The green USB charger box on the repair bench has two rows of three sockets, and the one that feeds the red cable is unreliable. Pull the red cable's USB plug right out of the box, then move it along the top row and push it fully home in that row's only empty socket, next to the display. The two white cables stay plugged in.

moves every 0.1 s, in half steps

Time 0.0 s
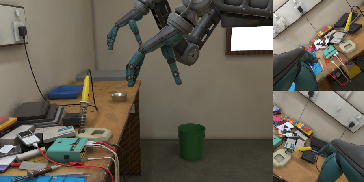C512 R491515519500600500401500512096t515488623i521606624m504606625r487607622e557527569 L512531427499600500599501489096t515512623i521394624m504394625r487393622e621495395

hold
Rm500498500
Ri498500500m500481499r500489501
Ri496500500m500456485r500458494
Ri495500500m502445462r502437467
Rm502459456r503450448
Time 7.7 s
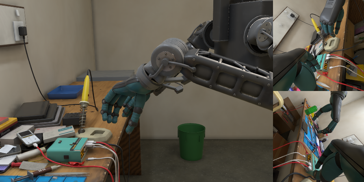C512 R489566471437578499463469412000t516539622i517551623m506544573r490540566e525562579 L487558425465593490558514420054t515488625i521419625m504418625r488418622e599542387

R480518483508468521500t500502499i500498499m500500499r500500499 L430510539489538510500
R477518483509468523500t499494502i498507503 L433514538489538510500
R476518482509472520500t500501500i499500500m500500501r500500501 L434520541489538510500
R473518483505482510500t501510497i501492497m500500498r500500498 L434522541491538511500
R472518480t500499501i500503501m500500501r500500501 L433526543491538511500
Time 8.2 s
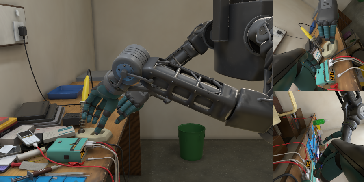C512 R483570466427567488490473404000t516540623i517552624m506544573r490540565e522558584 L469561436454589496526509404054t515488625i521419625m504418625r488418622e577549397

R472518480i499506502m500500501e494492484 L433528543488538511500
R472518480 L433532543488536511500
R469518482 L434532544489536510500
R470518484 L440532543492534509500
R476514485 L448528538494520506500
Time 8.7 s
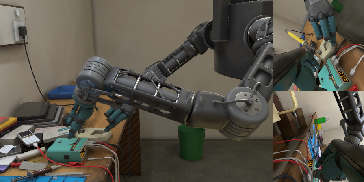C512 R475575461427567488491473404000t515536624i516558625m506544574r490540566e521557580 L452569447447584505493501400054t515488625i521419625m504418625r488418622e558550410

R482512487 L457524530
R486510491 L469518523
R490508494 L479512515
hold
hold
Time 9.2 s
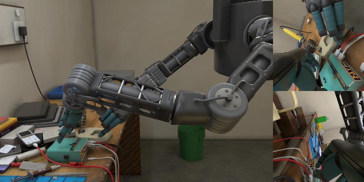C512 R472577459427567488491473404000t515536624i516558625m506544574r490540566e521556577 L444573453446584505491500400054t515488625i521419625m504418625r488418622e551549416

L500500500
R500500500
R497502501 L499504502
R493506503 L496516507
R491512504 L494528510
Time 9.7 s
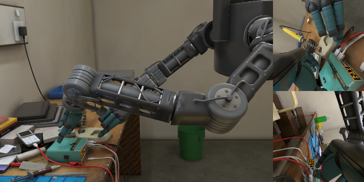C512 R471578459427567488491472404000t515536624i516558625m506544574r490540566e521556577 L444574453446584505491500400054t515488625i521419625m504418625r488418622e551549417

R488516504 L497532508
R488516504 L503530502
R489512502 L508538498
R493510503 L511550498
R498508503 L514560500i502499501
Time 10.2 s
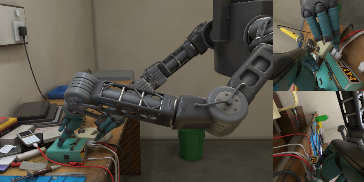C512 R468581459427567488491472404000t515536624i516558625m506544574r490540566e521557578 L444578454444583507491502400054t513487624i518418624m504418625r488418622e553552417

R500506504 L516568501t502501500
L514568500
Lt506501501i506500502
L512566503t508502501i508501502
Lt509503501
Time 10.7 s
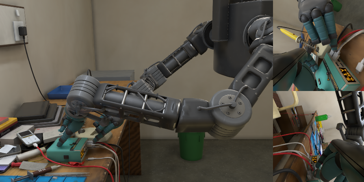C512 R467581459427567488491472404000t515536624i516558625m506544574r490540566e521557578 L445578454443582508491503400054t510487624i515418624m503418625r488418622e555553416

Lt510503501i509501502
Lt511503501i509501502
R510502506 Lt512503501i510501502
R514504509 Lt512503501i510501502
R514504511 L512568503t513503501i510502502
Li510502502
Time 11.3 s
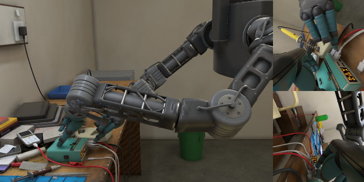C512 R468581460427567488491472404000t515536624i516558625m506544574r490540566e522558578 L444578454443581509491504401054t512487624i518419625m504418625r488418622e554553416

Lt513503501i510502502
Lt513503500i510501501
Li511501501
R508506505 Lt513503500i511501501
R508514505 Li511501501
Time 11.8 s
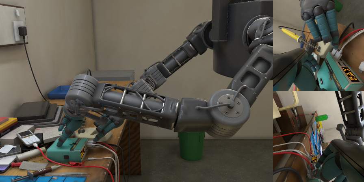C512 R467581460426567488491472404000t515536624i516558625m506544574r490540566e522558579 L444577454443581509491504401054t515488624i521419626m504418625r488418622e554553417

R508518505 Li511501501
R507516504
R506512506
R504508505 Lt511502500i510500501
hold
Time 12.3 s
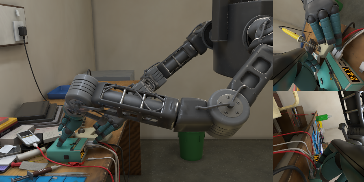C512 R467583460427567487491472404000t515536624i516557625m506544574r490540566e522558579 L443577454443581509491504401055t515488624i521419625m504418625r488418622e554553417

hold
R506508506
Ri499503501 Li510500501
Li510499501
Lt510502500
Rt500505500i500497501
hold
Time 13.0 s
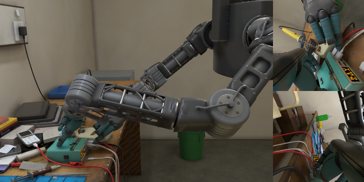C512 R467583460427567487491472404000t515536624i516556626m506544574r490540566e522558578 L443577454443581509491505401055t515488624i521419625m504418625r488418622e554553417

R505508508t500505500i501495500
Rt500506500i501493499 Li509499501
Rt500507499i501493498
Ri500497499
Rt501515494i503484494m500500499r500500499
Rt503529486i506470485m500500497r500500497
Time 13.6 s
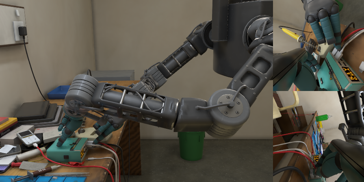C512 R467583460427567487491472404000t515540625i516554626m506544574r490540566e522558578 L443577454443581509491505401055t515488624i521419625m504418625r488418622e554553417

Rt505541476i509458474 Li509498501
Rm500500497r500500497
Rm500500497r500500497
Rm500500497
Rm500500497r500500497
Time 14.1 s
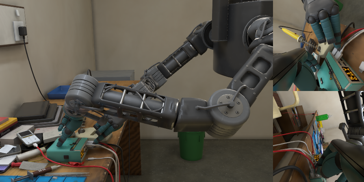C512 R467584460427567488491472404000t515543624i517551625m506544568r490540560e522558578 L443577454443581509491504401055t515488624i521419625m504418625r488418622e554553417

Rm500500497r500501497 Lt510502501
Rm500500497
Rm500500497r500501498
Rm500500497r500501498 L521574501489500491500
Rt506536480i508463477r500501499
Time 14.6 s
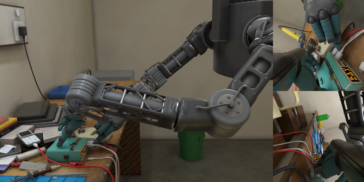C512 R467584460427567488491472404000t514543624i517551626m506544564r490542557e522558578 L444577454442581508491504400054t515488625i521419625m504418625r488418622e554553417

R506504506t504523488i505476487m500500503r500499503
Rt502504497i501495497m500501507r500499505
R508502505t501494500i499505500m500500508r500499505 Li509498501
Rt501493501i499506500m500500506r500499506 Lt509503500
Ri499506500m500499504r500499505
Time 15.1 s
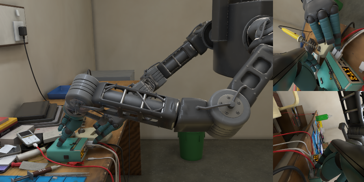C512 R467583460427567488491472404000t515538624i516556625m506544572r490540564e522558579 L444577454442581508491504400054t515487625i521418625m504418625r488418622e554553416

R512508507t501495501m500500502 Li509498501
Rt501498501i500502501m500500501
R511508505t500501500i500500501 Lt508503500
R510510504
R508510505
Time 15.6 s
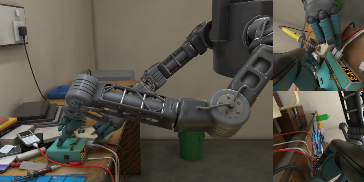C512 R467584460426567488491472404000t515536624i516556626m506544574r490540566e522559579 L444577454442581509491504400054t515488624i521418625m504418625r488418622e554553417

R507510507 Lt508503500
R506508506
hold
Lt508503500
Ri499502500
Lt507504500
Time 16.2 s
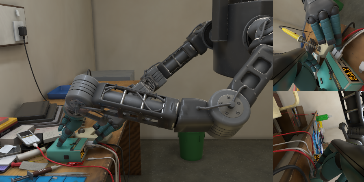C512 R467584460427567487491472404000t515537624i516556625m506544574r490540566e522559579 L444577454442581509491505400054t515488624i521418625m504418625r488418622e554553417

hold
Ri499503501
R507508504
hold
Lt507503501i509497501
R507508504
Ri499504501
hold
Lt507504501
Ri499505501
R510508504
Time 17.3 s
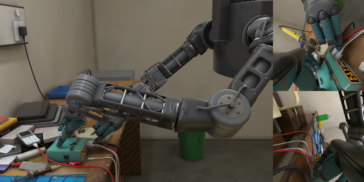C512 R467584460426567487491472404000t515536624i516556625m506544574r490540566e522559578 L444577454442581508492504400054t514487625i521418625m504418625r488418622e554553416

R511508505
hold
R511508502
Li510497501
hold
Ri499505502
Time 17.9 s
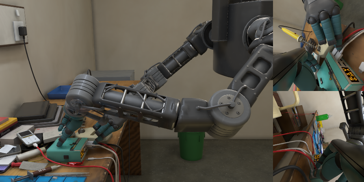C512 R467584460426567488491472404000t515537624i516556625m506544574r490540566e522559578 L444577454442581508492504400054t514488625i521418625m504418625r488418622e554553416

hold
Lt506505500
R508508503
R507510504i499506501 Li510497502
hold
hold
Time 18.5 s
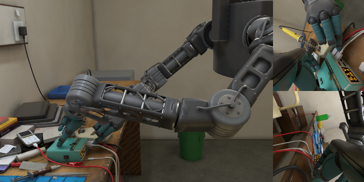C512 R467584460426567487491472404000t515537624i516556625m506544574r490540566e522559578 L444577454442581509491505400055t514488624i521419626m504418625r488418622e554553416

Lt506504500
hold
Rt500505500i500498501
Ri500496500 Li511496500
Rt500505500i501494499
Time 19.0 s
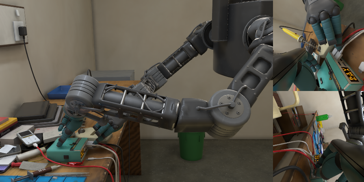C512 R467584460427567487491472404000t515539625i516554626m506544574r490540566e522559578 L444577454442581509491505401055t514488624i521418626m504418625r488418622e554553417

Rt500507499i501493498 Lt506504500
Rt500505499i501496499
Rt500508497i501491497m500500499r500501499
Rt501510497i502489497m500500497r500500497
Li511498501
Rm500500497r500500497
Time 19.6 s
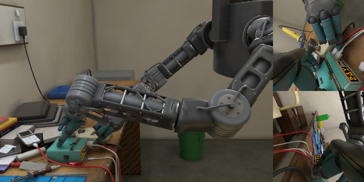C512 R467584460427567487491472404000t515538625i516553626m506544571r490540564e522559578 L444577454442581509492505400055t514488624i521418625m504418625r488418622e554553417

Rm500500497r500500497 Lt506504501
Rt500512496m500500497
Rm500500497r500500497
Rt500511497
R507508504t500506497i500495498m500500501r500500501
Rt500500498i500502499m500500505r500500505
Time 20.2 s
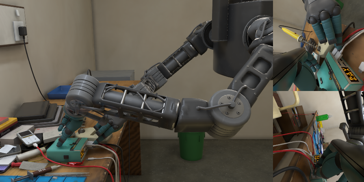C512 R467584460427567487491472404000t515538625i516554626m506544568r490540560e522559578 L444577454442581508492504400055t514488624i521418625m504418625r488418622e554553416

R507506504t500497499i500505500m500500506r500499506
R510504504i500505499m500500505r500500505
Ri499505500 Li511499502
R509504501i499505500
hold
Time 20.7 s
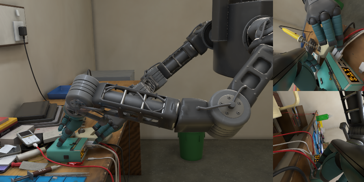C512 R466584460427567488491472404000t515536624i516556624m506544574r490540566e522559578 L444577454442581509492505400055t514489624i521419626m504418625r488418622e554553416

Ri499505501 Lt505503500i511498501
Ri499506502
hold
Ri498507503
hold
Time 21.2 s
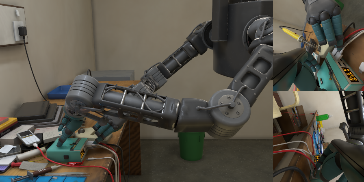C512 R467584460427567488491472404000t515535624i516556625m506544574r490540566e522559578 L444577454442581509491505401055t514489624i521419626m504418625r488418622e554553417

Ri498508502 Li511497501
R507506504 Li511497500
R504508505i498509502
hold
R504510505i498510502
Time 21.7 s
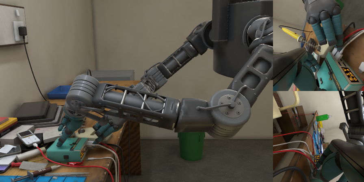C512 R467584460427567487491472404000t515535624i516556625m506544574r490540566e522559578 L444577454442581509492505400055t514489624i521418625m504418625r488418622e554553417

Ri498510502 Lt506502501
hold
Ri498511503
hold
Rt500505500i500500502
Ri501497500
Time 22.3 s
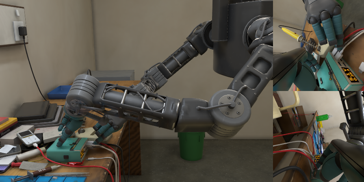C512 R467584460427567487491472404000t515536624i516555626m506544574r490540566e523559578 L444577454442581508492504400055t514488625i521418625m504418625r488418622e554553416

Rt500505500i501494499 Li512498502
Rt500506500i501494499
Rt499504499i500495499
Rt500510497i501490497m500500497r500500497
Rt500511496i502489496
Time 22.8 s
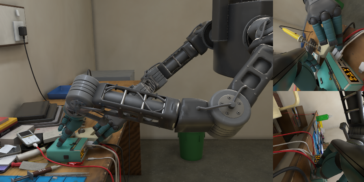C512 R467585459427567487491472404000t516538625i516553626m506544573r490540566e523559578 L444577454442581509492505400054t514488625i521418626m504418625r488418622e554553416

Rm500500497r500500497
R506506506m500500497r500500497 Li512498500
Ri501490497m500500497r500500497 Lt506502500
Rm500500497r500500497
Rt500513495i502486495m500500497r500501497
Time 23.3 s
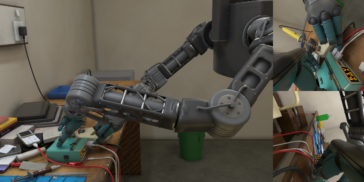C512 R467585460427567487491472404000t516539625i516552626m506544568r490540560e522559578 L444577454442581508492505400055t514488624i521418625m504418625r488418622e554553416

Rt501520493i504480492m500500497
R506506506t501522492i504479491m500500497r500501498
Rm500500497r500501498
Rm500501498
Rr500501499 Li511499501
Rm500501499r500501499 Lt506503500
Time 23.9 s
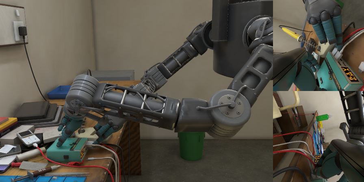C512 R467584459427567487491472404000t516540625i517551626m506545563r490542557e522559578 L444577454442581508492505400055t514488624i521418625m504418625r488418622e554553416

hold
hold
hold
hold
Li511500502
